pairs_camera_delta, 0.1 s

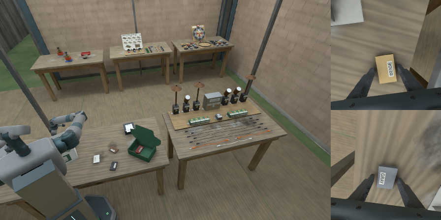R -1218 324 1869, -33 81 49, 40 59 -70, 72. L -1448 457 1724, 1 76 65, -82 38 -43, 72. Base. Camera 1474, -1 -76 -65

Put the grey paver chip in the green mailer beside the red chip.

R: position x=+0 y=+6 z=+5 rotation rx=+0.2 ry=+0.0 rz=+0.1 | L: position x=+0 y=+6 z=+6 rotation rx=+0.1 ry=-0.1 rz=+0.1 | base forward=+0 left=+0 turn_left=+0.0
